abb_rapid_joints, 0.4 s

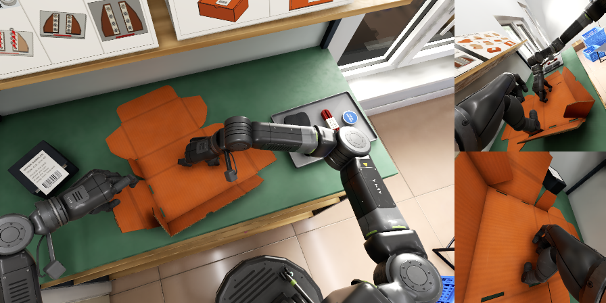R joints 85 33 -69 91 77 -65 0, 578 -63 849, 2 0 -100, 59 81 1, 29, tips 14 16 107, 16 78 107, 6 43 74, -10 40 66, -22 39 60. L joints 95 42 -64 70 137 -76 -61, 567 139 1018, 1 -50 -87, -1 87 -50, 28, tips 16 -17 107, 16 -77 108, 6 -44 74, -10 -40 66, -21 -39 59. Torso joints 176. Base. Camera 308 65 1652, 29 -26 -92, -61 -79 3
T_ROB_R: MoveAbsJ [85.4,32.8,-69.3,90.6,76.6,-65.2,0.2], vmax, fine, tool0;
T_ROB_R: g_MoveTo 29.3;
T_ROB_R: Set_thumb [13.8,16.4,107.0];
T_ROB_R: Set_index [15.9,78.1,107.4];
T_ROB_R: Set_middle [6.0,43.3,74.4];
T_ROB_R: Set_ring [-9.8,40.3,66.1];
T_ROB_R: Set_little [-21.5,39.2,59.6];
T_ROB_L: MoveAbsJ [95.5,42.1,-64.4,69.9,137.4,-76.1,-61.0], vmax, fine, tool0;
T_ROB_L: g_MoveTo 28.5;
T_ROB_L: Set_thumb [16.2,-17.1,106.5];
T_ROB_L: Set_index [16.0,-77.5,107.5];
T_ROB_L: Set_middle [6.1,-43.6,74.2];
T_ROB_L: Set_ring [-9.5,-40.0,65.9];
T_ROB_L: Set_little [-21.2,-39.4,59.4];
Set_torso [176.1];
Set_base [0.0,0.0,0.0];

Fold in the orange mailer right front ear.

T_ROB_R: MoveAbsJ [84.4,32.9,-69.5,90.5,76.6,-64.5,-0.4], vmax, fine, tool0;
T_ROB_R: g_MoveTo 32.9;
T_ROB_R: Set_thumb [16.8,13.9,112.5];
T_ROB_R: Set_index [14.9,82.1,112.9];
T_ROB_R: Set_middle [6.0,43.3,74.5];
T_ROB_R: Set_ring [-9.9,40.7,65.3];
T_ROB_R: Set_little [-21.4,39.3,59.6];
T_ROB_L: MoveAbsJ [96.8,41.6,-66.0,71.7,134.8,-75.4,-58.2], vmax, fine, tool0;
T_ROB_L: g_MoveTo 28.6;
T_ROB_L: Set_thumb [16.1,-16.4,106.7];
T_ROB_L: Set_index [15.7,-77.8,107.7];
T_ROB_L: Set_middle [6.0,-43.5,73.5];
T_ROB_L: Set_ring [-9.4,-40.1,66.1];
T_ROB_L: Set_little [-20.7,-38.7,59.3];
Set_torso [175.1];
Set_base [0.0,0.2,0.0];
